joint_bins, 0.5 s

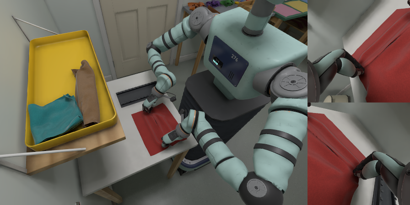R joints 42 39 -62 125 46 -109 113, 402 -82 12, 0 3 -100, 100 4 0, 0, tips 9 36 104, 16 38 104, 4 41 104. L joints 69 51 -93 129 50 -99 140, 395 115 13, 0 -4 -100, -100 -4 0, 0, tips 10 -34 104, 15 -36 103, 4 -42 105. Torso joints 227. Base. Camera 583 335 709, -26 -53 -80, -91 41 3

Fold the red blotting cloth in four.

129 129 132 131 134 127 128 0 128 128 128 128 128 128 128 128 128 131 132 130 130 131 137 119 0 128 128 128 128 128 128 128 128 128 128 128 128 128
